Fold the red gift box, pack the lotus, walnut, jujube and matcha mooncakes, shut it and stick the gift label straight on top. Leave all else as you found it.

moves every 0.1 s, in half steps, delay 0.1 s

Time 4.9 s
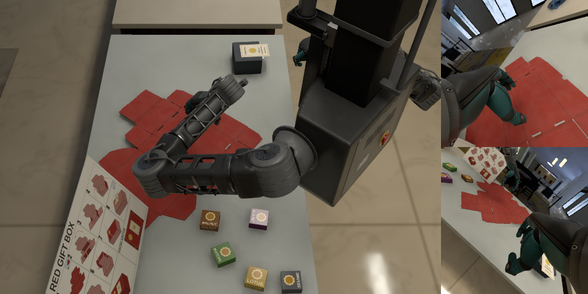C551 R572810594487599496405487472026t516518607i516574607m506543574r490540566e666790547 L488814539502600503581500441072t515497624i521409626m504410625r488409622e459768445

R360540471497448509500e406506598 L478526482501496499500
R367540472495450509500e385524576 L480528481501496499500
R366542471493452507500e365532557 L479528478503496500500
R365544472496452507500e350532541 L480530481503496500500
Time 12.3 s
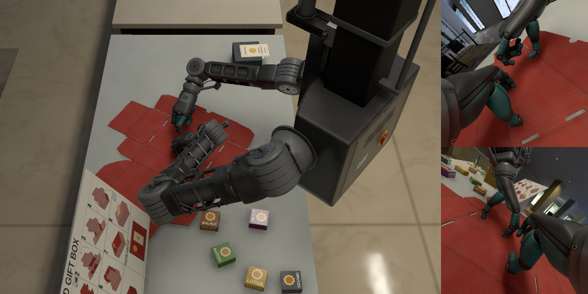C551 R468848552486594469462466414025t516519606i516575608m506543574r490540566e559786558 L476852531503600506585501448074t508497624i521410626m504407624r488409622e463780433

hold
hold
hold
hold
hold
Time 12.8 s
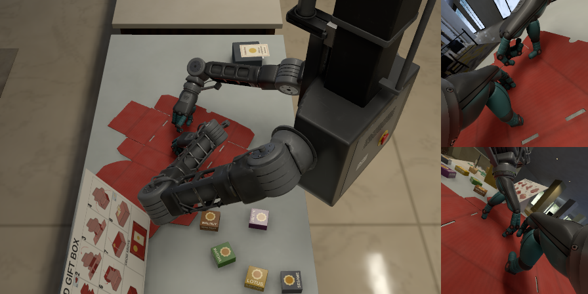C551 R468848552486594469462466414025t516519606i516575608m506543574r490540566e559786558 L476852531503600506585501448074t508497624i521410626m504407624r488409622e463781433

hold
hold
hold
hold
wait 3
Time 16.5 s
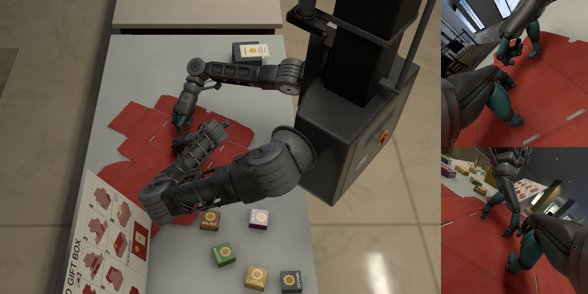C551 R468847552486594469462466414025t516519606i516575608m506543574r490540566e559786558 L477852531503600506585501448074t509498624i521410626m504408624r488409622e463781433

R556480533507498496500
R559482536506498497500
R568490541506504497500
R574498547506510497500
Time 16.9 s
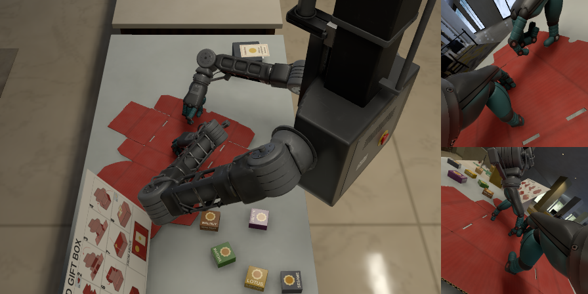C551 R478843560488596473462471412025t516519606i516575608m506543574r490540566e571792563 L477852531503600506585501448074t509498624i521410626m504408624r488409622e463781432

R575504548506514497500e580522528
R567508549503514497500e570514524
R551530548
R534552540
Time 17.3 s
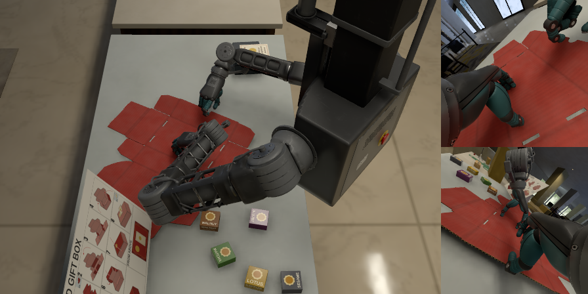C551 R491843569487597478454474415025t516519606i516575608m506543574r490540566e587797568 L477852531503600506585501448074t509498624i521410626m504408624r488409622e463781432

R516558521
R504552501500500500500 Lm500500502
R495536482
R491522472
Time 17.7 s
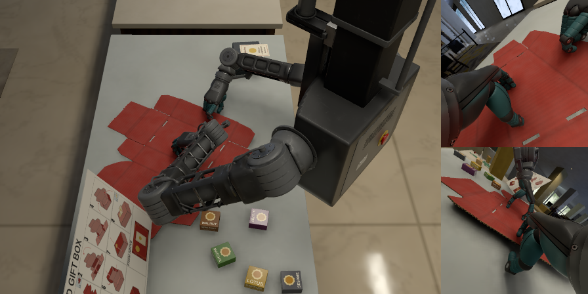C551 R495854574487597477453474416025t516519606i516575608m506543574r490540566e587797568 L477852531503600506585501448074t509498624i521410626m504408624r488409622e463781433

R489510471
R489500471
R491486472
R494472478
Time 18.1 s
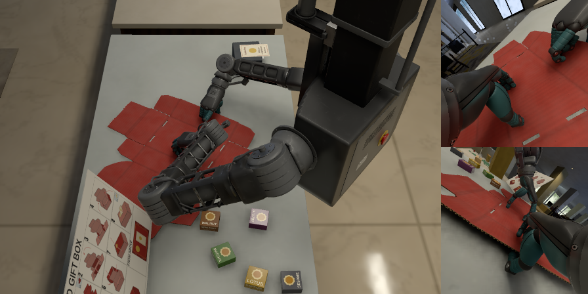C551 R491856568487597477453474415025t516519607i516575608m506543574r490540566e585798565 L477852531503600506585501448074t509498624i521410626m504409624r488409622e463781433

R495466482
R495466479497500500500
R492468476496504502500
R486470474496506502500
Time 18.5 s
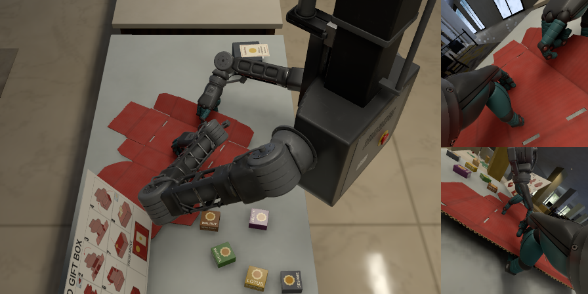C551 R489849563487596476453473416026t516518607i516575608m506543574r490540566e586799565 L477852531503600506585501448074t509498624i521410626m503409624r488409622e463781433

R475472474496508502500
R462474476497508503500
R452480475496508504500t498502499
R448486474496508504500t497502498
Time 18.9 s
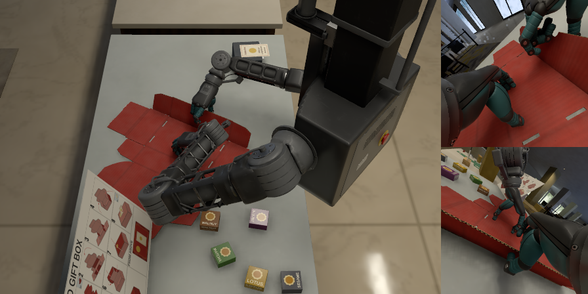C551 R483843559484595475449470419027t518517607i516575608m506543574r490540566e584800563 L477852531503600506585501448074t509498624i521410626m503408624r488409622e463781433

R448494471497508503500t497503498
R449500469496508502500t497503498
R451510471496508502500t499503499
R452516475497508503500
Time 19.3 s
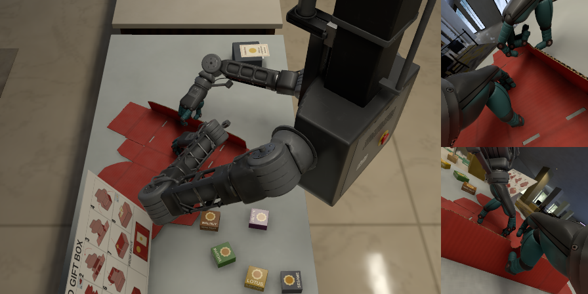C551 R472842554481594473445467423025t516519606i516575608m506543574r490540566e577798560 L477852531503600506585501448074t509498624i521410626m503408624r488409622e463781433

R457522479499508501500
R461526483500508500500t499501500
R475524485t498500500
R490522485t498500500
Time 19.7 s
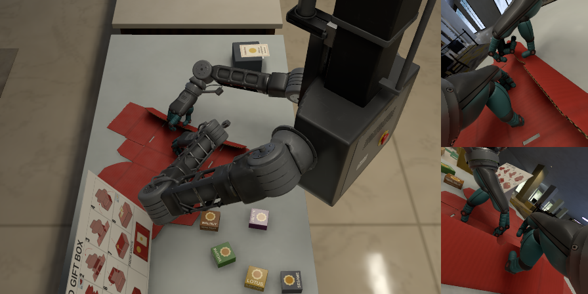C551 R462845551479594474441466427024t517520606i516575608m506543574r490540566e569795556 L477852531503600506585501448074t509498624i521410626m503409624r488409622e463781433

hold
hold
Rt497499501
hold
R501518487t496499501
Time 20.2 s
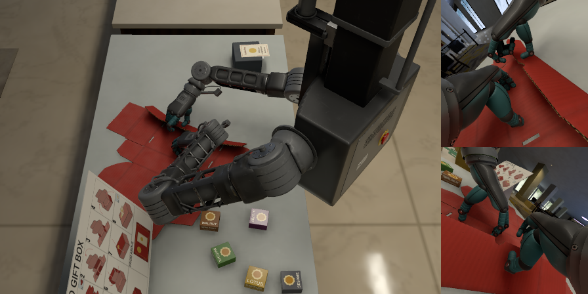C551 R462846551479594475440467427025t518519606i516575608m506543574r490540566e567795556 L477852531503600506585501448074t509498624i521410626m502409624r488409622e463781432

hold
Rt495499501
hold
R505512494497498500500 Lt506489501i500504500m502501501r500506500
R519490509497492500500 Lt506477500i500511500m502505501
R532472530500486500500t496498501 Lt507465496i500518499m502509501
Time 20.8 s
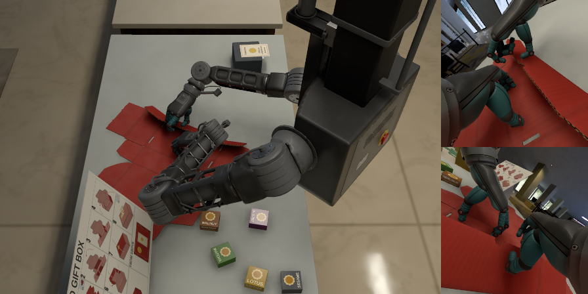C551 R462846550479594474441467427025t516519606i516575608m506543574r490540566e567795556 L477852531503600506585501448073t509498624i521411626m502408624r488410622e463781433

R543472554506484497500 Lt507459493i500519498m501512500
R546484568512484492500t500499501 L510524495t506460492i500516498m501515500r500504500
R542496566515486490500t502500501 L510506493t504476494i500511498m501519500r500505500e497496500
R537496554517486488500t503501500 L514476491t499526505i500487501m501508502e490484499
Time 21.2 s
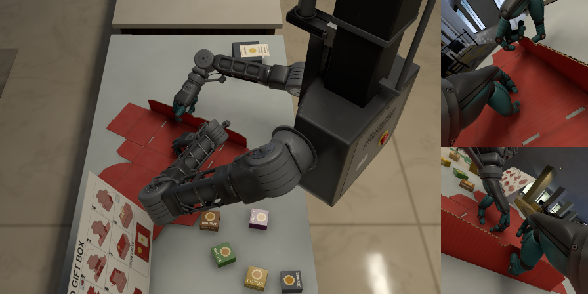C551 R468841558483595475447470421027t512518607i516575608m506543574r490540566e569792562 L477852531502600506585501448031t515467621i521430624m503411623r488415622e463781432

R528474537519488488500t503501499 L507430496t498531507m500502502e483472495
R514458524519492488500 L499412501i500487502m500497502e481468494
R502472510 L496446502i500497500m500498500
R501494501503498497500t501500500
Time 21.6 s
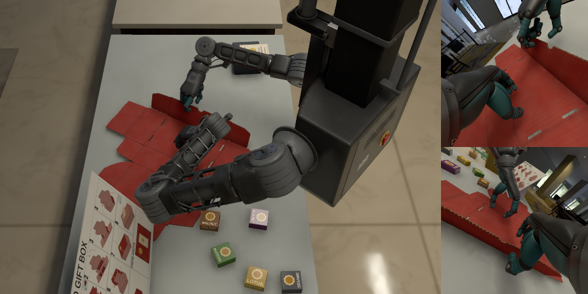C551 R475837569492599487453485413026t515518607i516575608m506543574r490540566e570788568 L479843530504600506585500448046t515482624i521421625m504421625r488419622e460776432

hold
hold
hold
R500500500 L500500500
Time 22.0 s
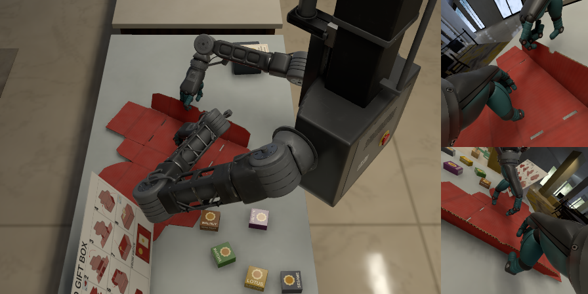C551 R476835570495599490454489412026t516518607i516575608m506543574r490540566e569787568 L478839530504600506585500448051t515486624i521420625m504420625r488419622e460775432

R500498500 L488486481500512500500
R496496502501500499500 L461458445499536501500
R492496500 L439446413497554503500
L433456402497562503500e486412359
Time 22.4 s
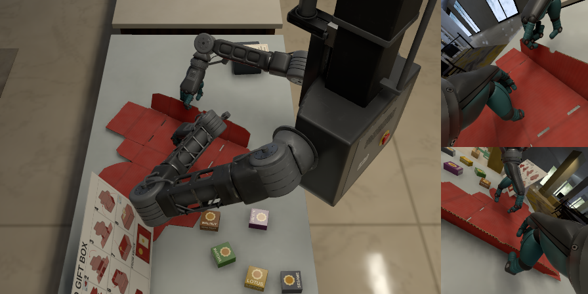C551 R476834571495599490454489412026t516518607i516575608m506543574r490540566e569786568 L475835526504600505579500438052t515486624i521420625m504420625r488419622e457771423

L437474403497564503500
L439482405497564503500
L440486406497560503500e525428400
L445488418499552501500
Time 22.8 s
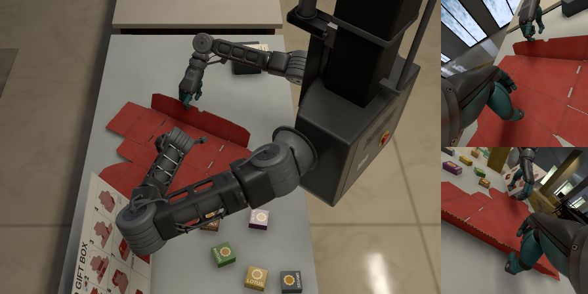C551 R475834570496599491454490412026t516518607i516575608m506543574r490540566e568786568 L461829505502600501543500410052t515486624i521420625m504420625r488419622e457754395

L452490431500544500500
L455492437499542501500
L455490437500542503500
L466490449500536503500
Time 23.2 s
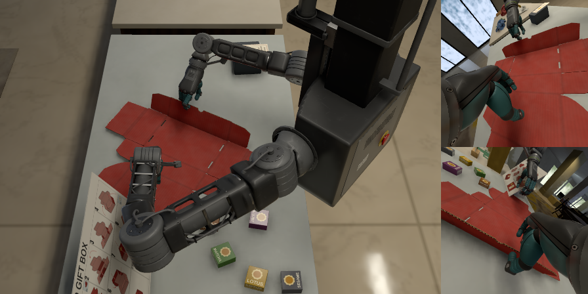C551 R475834570495599491454489412026t516518607i516575608m506543574r490540566e568786568 L450826489501600500510500400052t515486624i521420625m504420625r488419622e463745382

L483494474
L497498494500506500500
hold
hold
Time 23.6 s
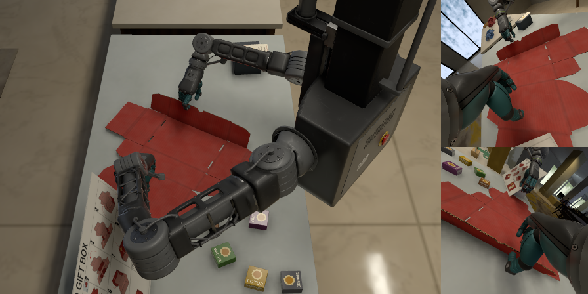C551 R475834570495599491454490412026t516518607i516575608m506543574r490540566e568786568 L446825482500600500494500400052t515486624i521420625m504420625r488419622e465743378

hold
L500502500
R497500500
R494498500
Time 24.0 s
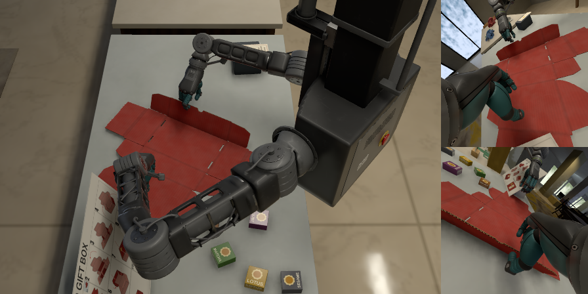C551 R475834570495599491454490412026t516518607i516575608m506543574r490540566e568786568 L446825482500600500494500400052t515486624i521420625m504420625r488419622e465743378

R494498500
hold
hold
hold
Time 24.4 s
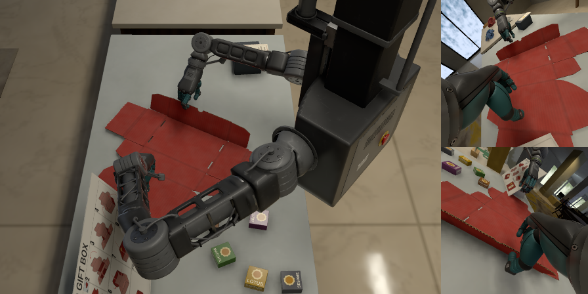C551 R474834570495599491454490412026t516518607i516575608m506543574r490540566e567785568 L446825482500600500494500400052t515486624i521420625m504420625r488419622e465743378

hold
Rt500499502i500502504m500500502
Rt501493511i500510513m499503518r500499509
Rt503483516i501522516m498517538r498507535
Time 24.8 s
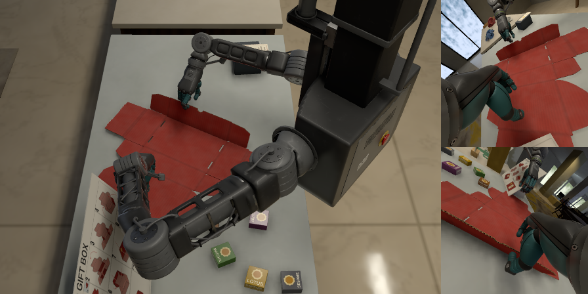C551 R474834570495599491454490412026t516518607i516576609m506543575r490540566e567785568 L446825482500600500494500400052t515486624i521420625m504420625r488419622e465743378

Rt497474513i503522511m498548545r497533552
Rt499478506i505517503m499558530r497559542
Rt498487500r497553519
Ri502503499m500520500r501529503
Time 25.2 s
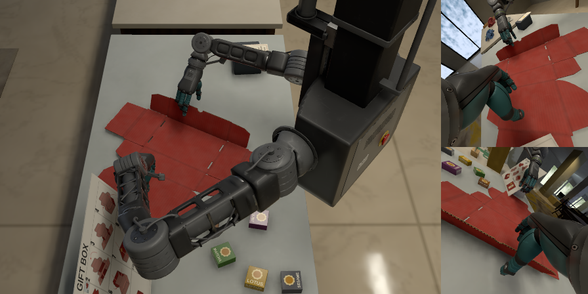C551 R474834570495599491454490412087t516492624i519603625m504587625r487571620e567785568 L446825482500600500494500400052t515486624i521420625m504420625r488419622e465743378

Rr501515498
Rt499499500
hold
hold
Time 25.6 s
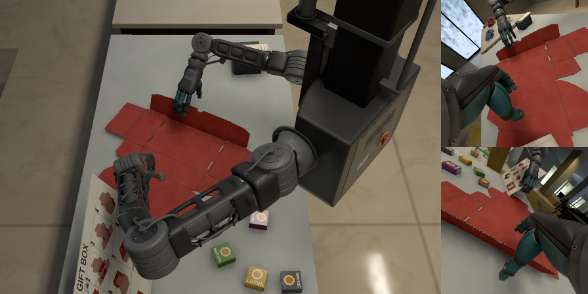C551 R474834570495599491454490412096t516488623i521602625m504606625r487604622e567785568 L446825482500600500494500400052t515486624i521420625m504420625r488419622e465743378

hold
R518504484497498503500t500509502i500496500m500493500r500493500
R534506466493496504500t500514502i500491500m500488500r500488500
R541512462493498504500t500514501m500488500r500488500
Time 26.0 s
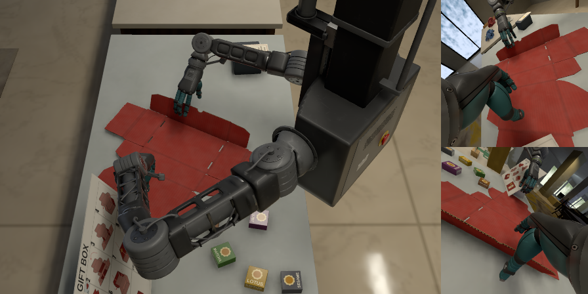C551 R475834569495599490454489412096t515489623i521599626m504605625r488605622e569787568 L445825482500600500494500400052t515486624i521420625m504420625r488419622e465743378

R534514469493498504500i501495498m500488500r500488500
R519522482i501493499m500488500r500488500
R505530494i500490500m500488500r500489500
R499538499t500502498i500495500m500495500r500495500
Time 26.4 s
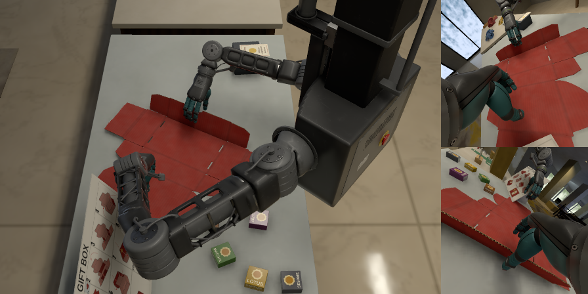C551 R482837562492599485456483412069t515505626i521589625m504588625r488588622e578794567 L446825482500600500494500400052t515486624i521420625m504420625r488419622e465743378

R500538500t500509499i500495500m500497500r500497500
R500524500t500504500m500498500
Rt501514499i500490499m500494499
Rt500504500i500498500m500499500
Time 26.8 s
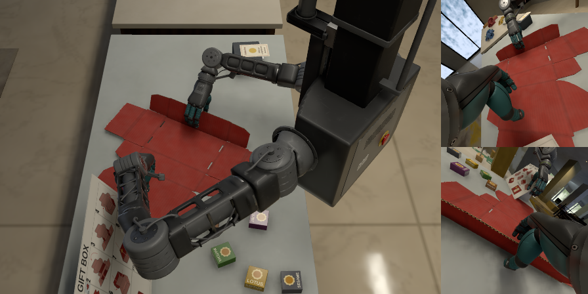C551 R482844562492599485456483412056t515510624i521581626m504581625r488581622e577795565 L446825482500600500494500400052t515486624i521420625m504420625r488419622e465743378

Rt501515498i500493499m500497499
Rt499497500i500504500m500502500
Rt500510501i500492501m500492501r500490500
Rt499515501i501491500m499492501r497492502
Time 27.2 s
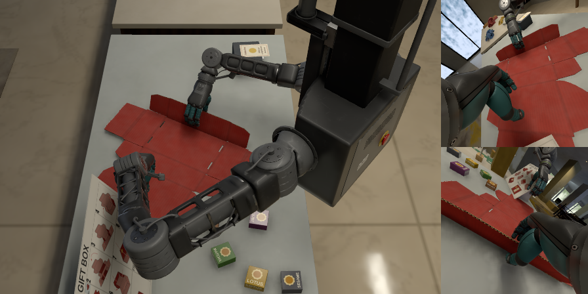C551 R482844562492599485456483412041t516521623i521575625m504578624r488581622e577795565 L446825482500600500494500400052t515486624i521420625m504420625r488419622e465743378

Ri501486497m500486496r498486497
Rt501517498i500486496m500486495r500486496
Ri499486495m501487494r502487496
Rt501508499i499487495m501488494r502487495
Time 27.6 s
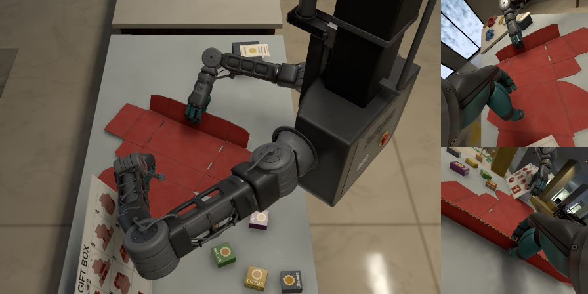C551 R482844562492599485456483412011t515536624i522562623m504563622r486565620e577795565 L446825482500600500494500400052t515486624i521420625m504420625r488419622e465743378

Rt501510497i499487494m501488493r502488494
Rt501513496i499488494m500489494r501488493
Rt502517494i499488493m500489493r501489493
R500500500t502520493i499488493m501489492r501489492
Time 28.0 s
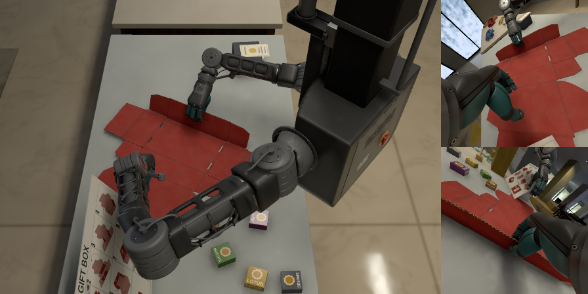C551 R482844562492599485456483412000t515539624i521552620m505552617r488552614e577795565 L446825482500600500494500400052t515486624i521420625m504420625r488419622e465743378

Rt502523491i499488492m501490492
Rt502526490
Rt502529488m500492494
hold
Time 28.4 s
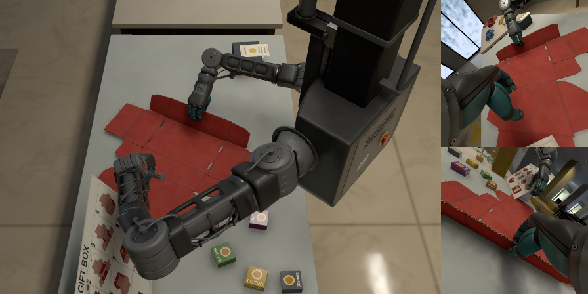C551 R482844562492599485457483411000t515536625i519547617m505549614r491547611e577795565 L446825482500600500494500400052t515486624i521420625m504420625r488419622e465743378

hold
R509500505500508500500
R517500511500516500500
R526502513500520500500
R527500515500520500500
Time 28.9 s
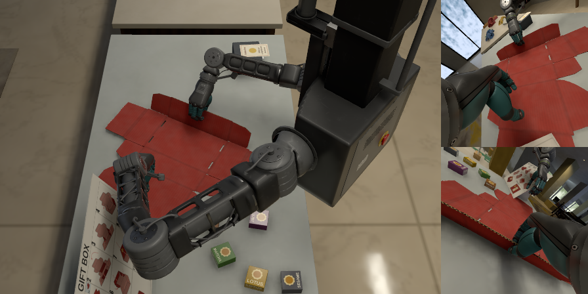C551 R483844563491599485453483414000t515536625i519547617m505549614r491548611e580796565 L446825482500600500494500400052t515486624i521420625m504420625r488419622e465743378

R526500513500518500500
R525500515500516500500t501508497
R523500513499514499500t502515494
R522500512499512499500t503522491
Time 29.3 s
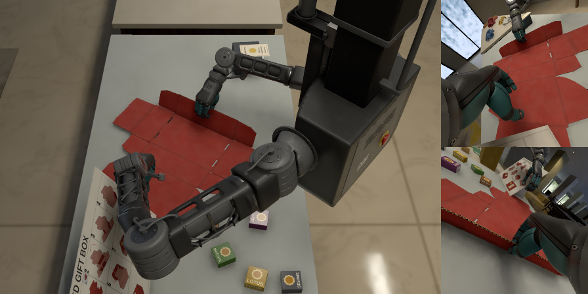C551 R489844565489598486443483420000t515535626i519546616m505549614r491548611e589800566 L446825482500600500494500400052t515486624i521420625m504420625r488419622e465743378

R513500507500508500500t505531486i501494496
R503500503t505532486
hold
hold
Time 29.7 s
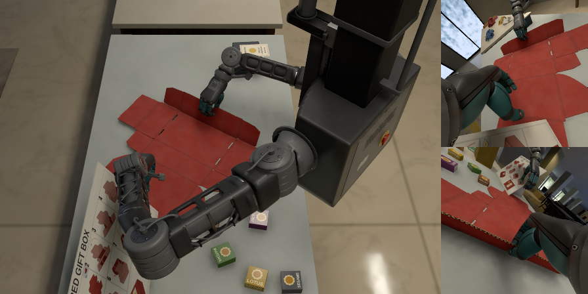C551 R492844567489598487439482423000t514533625i519544615m505547613r491547611e593801566 L446825482500600500494500400052t515486624i521420625m504420625r488419622e465743378

hold
hold
hold
hold
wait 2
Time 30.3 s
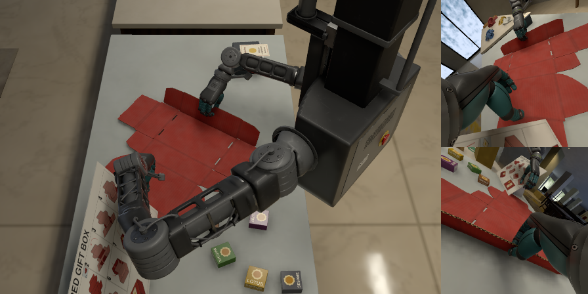C551 R492844567489598487439482422000t514533625i519544615m505547613r491547611e593801566 L446825482500600500494500400052t515486624i521420625m504420625r488419622e465743378

hold
hold
hold
hold
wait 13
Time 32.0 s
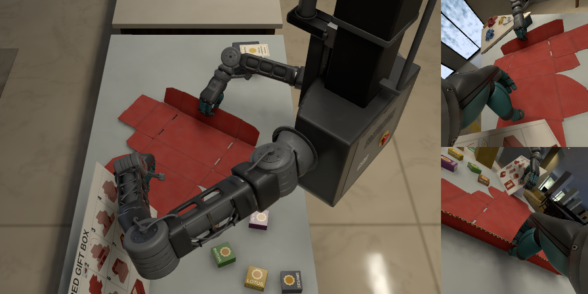C551 R492844567489598487439482422000t514533625i519544615m505547613r491547611e593801566 L446825482500600500494500400052t515486624i521420625m504420625r488419622e465743378

hold
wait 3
L510522477500496500500
L521546457500490500500
L525560447499488499500
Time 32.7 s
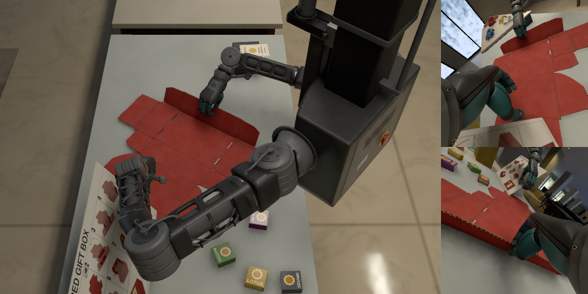C551 R491844567489598487439482422000t515533625i519544615m505547613r491547611e593801566 L446826481500600500495500400052t515486624i521420625m504420625r488419622e466743377

L518560454500490500500
L510554469
L501546482500498500500
L495538490
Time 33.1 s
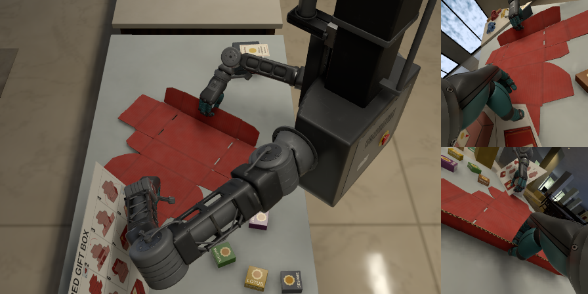C551 R492844567489598487439482423000t515533625i519544615m505547613r491547611e593801566 L450839471500600500502500400052t515486624i521420625m504420625r488419622e469744373

L494532492
L496526493
L494520495
R500500500500504500500 L487512499500502500500
